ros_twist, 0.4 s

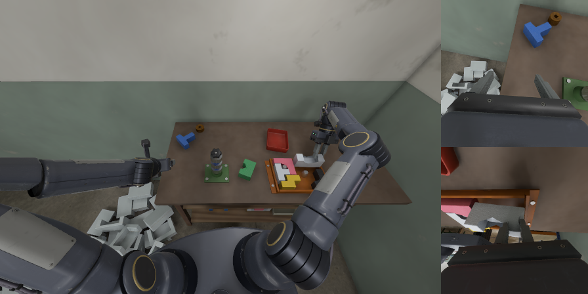R 411 -555 84, -50 20 -84, -16 -98 -14, 23. L 473 178 116, 64 -3 -77, -5 -100 0, 90. Camera 49 -14 700, 62 -10 -77, -17 -99 0

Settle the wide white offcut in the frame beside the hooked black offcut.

right_twist: {linear: {x: -0.013, y: 0.002, z: 0.057}, angular: {x: -0.10, y: -0.61, z: 0.01}}
right_gripper: {position: 0.022}
left_twist: {linear: {x: -0.001, y: -0.001, z: 0.000}, angular: {x: 0.00, y: 0.00, z: 0.00}}
left_gripper: {position: 0.090}
